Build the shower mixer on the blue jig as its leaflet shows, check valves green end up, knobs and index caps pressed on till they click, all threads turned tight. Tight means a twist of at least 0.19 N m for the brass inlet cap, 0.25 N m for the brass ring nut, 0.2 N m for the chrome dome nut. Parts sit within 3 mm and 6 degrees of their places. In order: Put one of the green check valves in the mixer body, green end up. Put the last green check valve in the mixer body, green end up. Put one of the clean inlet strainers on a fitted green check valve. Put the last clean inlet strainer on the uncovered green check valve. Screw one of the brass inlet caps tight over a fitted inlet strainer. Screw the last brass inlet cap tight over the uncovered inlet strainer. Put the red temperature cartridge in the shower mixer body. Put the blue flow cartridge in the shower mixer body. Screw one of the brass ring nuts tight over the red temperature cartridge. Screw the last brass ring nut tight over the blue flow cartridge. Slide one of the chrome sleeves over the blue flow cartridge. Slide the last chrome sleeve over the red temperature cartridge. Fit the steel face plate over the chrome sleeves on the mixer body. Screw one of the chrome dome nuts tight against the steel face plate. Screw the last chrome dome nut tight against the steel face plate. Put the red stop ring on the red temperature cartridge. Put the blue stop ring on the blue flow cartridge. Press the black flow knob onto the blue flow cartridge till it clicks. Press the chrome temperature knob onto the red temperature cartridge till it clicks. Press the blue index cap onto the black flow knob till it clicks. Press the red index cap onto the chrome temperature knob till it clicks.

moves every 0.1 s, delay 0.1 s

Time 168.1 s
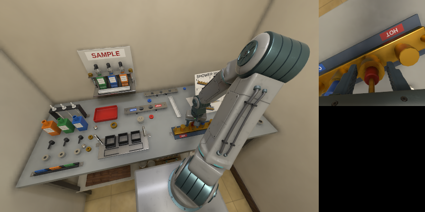C549 R554670356501600501401500517052e561534313 E488549

R500500500500500500460
R500500500500500500460
R500500500500501500490
R500500500500501500490
R500500500500500500490
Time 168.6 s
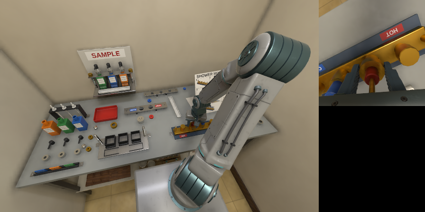C549 R554670356500600501402500518042e561534313 E488549

hold
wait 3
R500500500500523500500
R500500500500545500500
R500500500500556500500
R500500500500557500500
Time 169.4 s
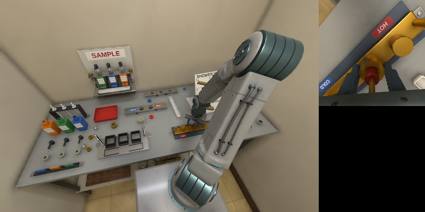C549 R554670356500600501417500555042e558534314 E488549

R500500500500557500500
R500500500500556500500
R500500500500556500500
R501500500500557500500
R501500499500557500500
